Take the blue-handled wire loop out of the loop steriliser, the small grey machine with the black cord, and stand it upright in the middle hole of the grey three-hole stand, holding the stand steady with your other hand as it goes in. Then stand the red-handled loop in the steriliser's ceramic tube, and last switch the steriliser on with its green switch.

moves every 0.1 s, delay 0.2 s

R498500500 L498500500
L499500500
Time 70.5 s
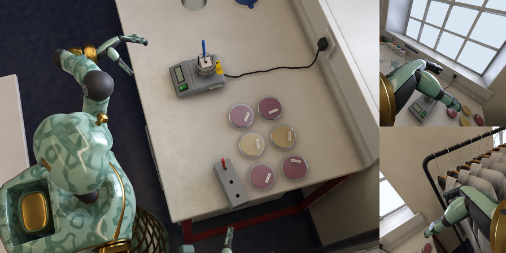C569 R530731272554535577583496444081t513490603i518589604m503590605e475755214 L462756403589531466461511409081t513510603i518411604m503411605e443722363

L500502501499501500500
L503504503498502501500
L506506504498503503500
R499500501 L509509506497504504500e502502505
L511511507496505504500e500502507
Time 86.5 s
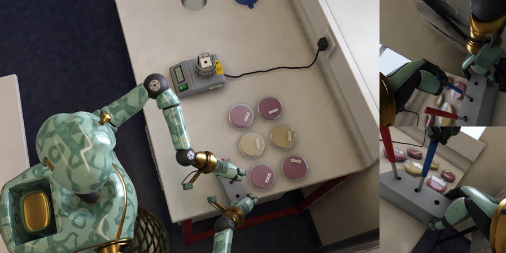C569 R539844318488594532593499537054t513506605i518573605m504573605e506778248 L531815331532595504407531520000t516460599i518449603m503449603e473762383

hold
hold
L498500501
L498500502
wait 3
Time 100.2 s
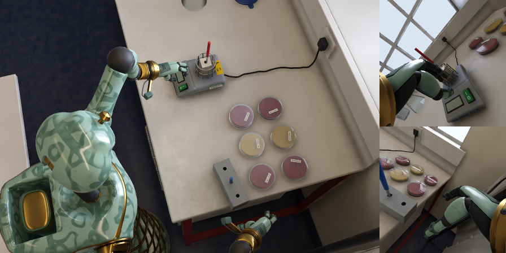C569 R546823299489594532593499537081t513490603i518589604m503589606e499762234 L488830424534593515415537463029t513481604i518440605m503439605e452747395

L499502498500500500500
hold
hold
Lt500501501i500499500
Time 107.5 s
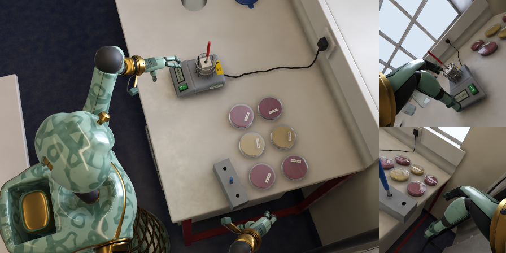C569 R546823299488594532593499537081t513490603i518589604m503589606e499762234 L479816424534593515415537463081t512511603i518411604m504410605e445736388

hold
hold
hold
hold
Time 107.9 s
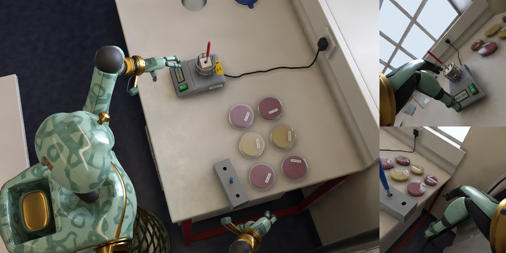C569 R546823299488594532593499537081t513490603i518589604m503589606e499762234 L479816424534593515415537463081t512511603i518411604m504410605e445736388

done
